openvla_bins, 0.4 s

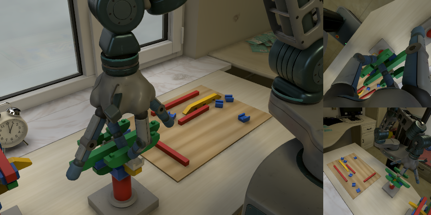R -64 74 574, 1 85 52, -69 -37 62, 12, tips 0 -14 158, 114 0 147, 0 16 158, -109 0 150. Base. Camera 568, 1 -86 -51

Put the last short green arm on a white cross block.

128 130 131 128 128 128 0 128 128 128 128 128 128 128 128 128 128 128 128 128 128 128
